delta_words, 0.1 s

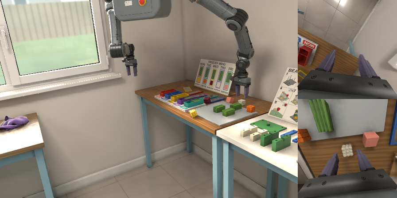R 571 531 1583, 0 100 0, -51 0 86, 54. L -173 406 1992, 0 100 0, -73 0 68, 66. Base. Camera 1400, -3 30 95, 100 9 0

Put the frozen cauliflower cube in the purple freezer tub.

R down 3 ccw 1 L right 0 B500500500
